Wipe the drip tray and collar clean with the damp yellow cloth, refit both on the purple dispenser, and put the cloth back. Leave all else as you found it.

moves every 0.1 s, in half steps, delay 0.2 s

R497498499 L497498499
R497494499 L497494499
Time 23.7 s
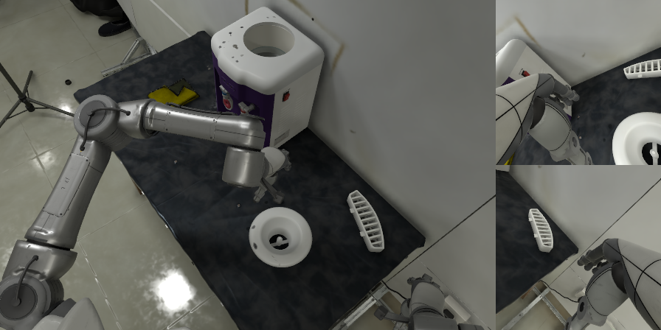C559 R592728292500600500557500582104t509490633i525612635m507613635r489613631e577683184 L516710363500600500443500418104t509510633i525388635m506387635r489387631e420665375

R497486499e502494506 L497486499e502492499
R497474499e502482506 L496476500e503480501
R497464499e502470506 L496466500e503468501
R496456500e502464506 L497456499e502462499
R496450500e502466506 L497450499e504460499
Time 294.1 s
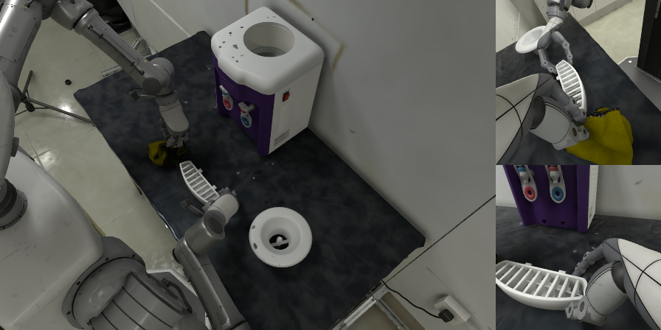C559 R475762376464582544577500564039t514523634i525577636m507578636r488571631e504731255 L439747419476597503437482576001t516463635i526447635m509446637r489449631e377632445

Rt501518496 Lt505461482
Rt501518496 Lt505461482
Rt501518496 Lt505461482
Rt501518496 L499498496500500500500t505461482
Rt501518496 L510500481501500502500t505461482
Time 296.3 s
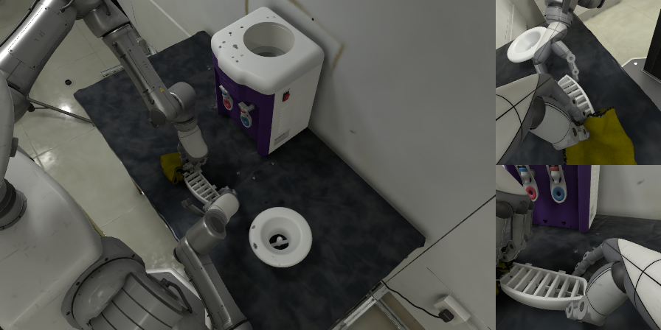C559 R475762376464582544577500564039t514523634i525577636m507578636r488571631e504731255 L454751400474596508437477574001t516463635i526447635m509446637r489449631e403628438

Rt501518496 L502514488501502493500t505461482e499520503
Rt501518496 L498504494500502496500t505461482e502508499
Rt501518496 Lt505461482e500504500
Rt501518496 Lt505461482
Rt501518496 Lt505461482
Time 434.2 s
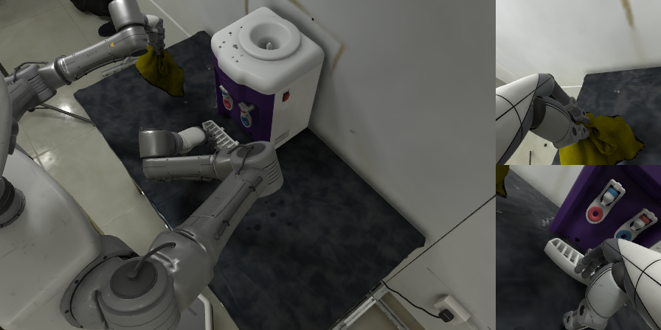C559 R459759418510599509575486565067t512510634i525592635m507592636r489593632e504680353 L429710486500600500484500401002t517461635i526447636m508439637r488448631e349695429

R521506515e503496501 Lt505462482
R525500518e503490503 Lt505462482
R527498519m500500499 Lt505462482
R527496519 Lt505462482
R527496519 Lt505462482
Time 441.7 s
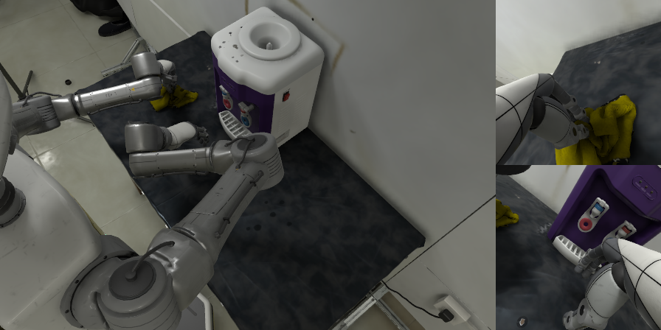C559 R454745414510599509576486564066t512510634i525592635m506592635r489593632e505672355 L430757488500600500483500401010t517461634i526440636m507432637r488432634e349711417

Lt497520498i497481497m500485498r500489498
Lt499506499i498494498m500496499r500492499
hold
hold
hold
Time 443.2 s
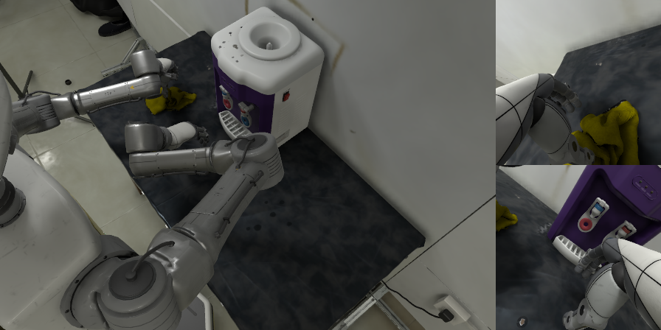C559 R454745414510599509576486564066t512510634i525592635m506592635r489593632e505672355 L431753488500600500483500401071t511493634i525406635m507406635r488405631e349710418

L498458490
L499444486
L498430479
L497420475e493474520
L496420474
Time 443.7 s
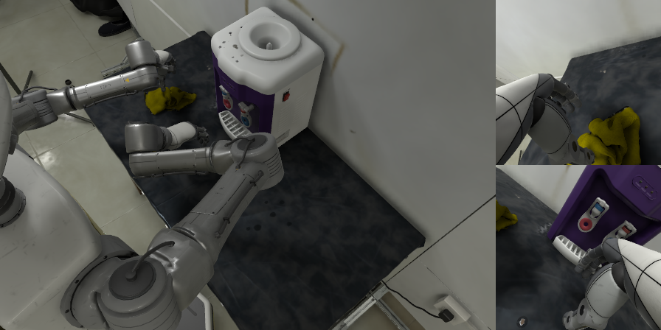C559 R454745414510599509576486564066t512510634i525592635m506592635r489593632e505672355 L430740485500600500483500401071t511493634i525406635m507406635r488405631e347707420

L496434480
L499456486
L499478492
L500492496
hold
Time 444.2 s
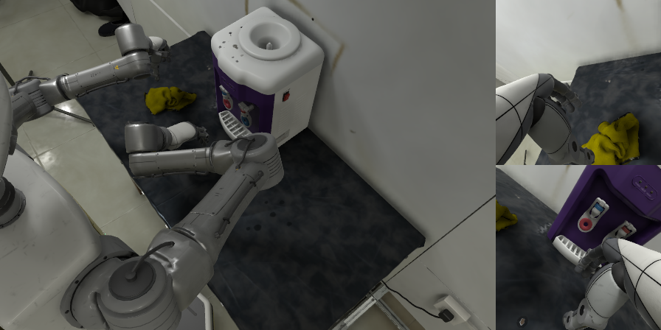C559 R454745414510599509576486564066t512510634i525592635m506592635r489593632e505672355 L429724481500600500483500401071t511493634i525406635m507406635r488405631e346702424

hold
hold
hold
hold
hold
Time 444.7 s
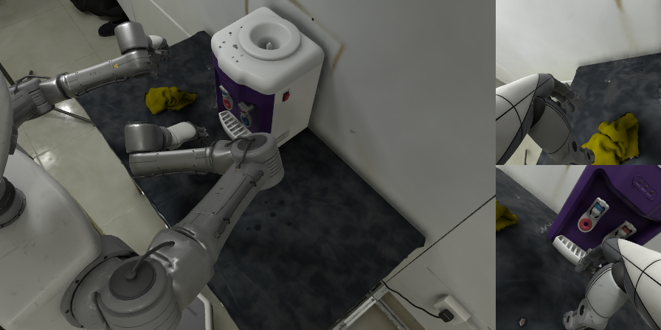C559 R454745414510599509576486564066t512510634i525592635m506592635r489593632e505672355 L429724481500600500483500401071t511493634i525406635m507406635r488405631e346702424

hold
hold
hold
hold
hold
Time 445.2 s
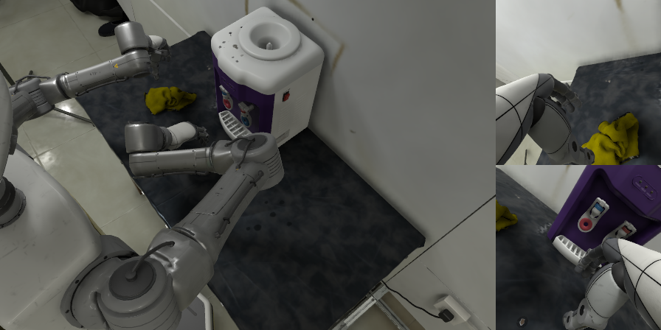C559 R454745414510599509576486564066t512510634i525592635m506592635r489593632e505672355 L429724481500600500483500401071t511493634i525406635m507406635r488405631e346702424

done
